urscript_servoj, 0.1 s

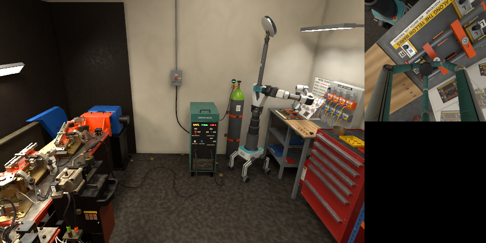R joints 76 50 -67 101 -98 102 -127, 504 -200 966, 0 0 -100, 100 -9 0, 32, tips 0 -20 198, 21 11 199, -19 12 199. Torso joints 362. Base. Camera -2081 -1893 1830, 43 83 -36, 89 -46 0
servoj([1.3301, 0.8680, -1.1759, 1.7564, -1.7148, 1.7863, -2.2126])
rq_move(209)
set_thumb([0.000, -0.020, 0.198])
set_index([0.021, 0.011, 0.199])
set_middle([-0.019, 0.012, 0.199])
set_torso([0.362])
set_base([0.000, 0.000, 0.0000])

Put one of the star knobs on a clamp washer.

servoj([1.3758, 0.6846, -1.2150, 1.5981, -1.7485, 1.7832, -2.5285])
set_thumb([0.000, 0.012, 0.186])
set_index([-0.023, -0.015, 0.175])
set_middle([0.023, -0.013, 0.177])
set_base([0.000, 0.000, 0.0001])
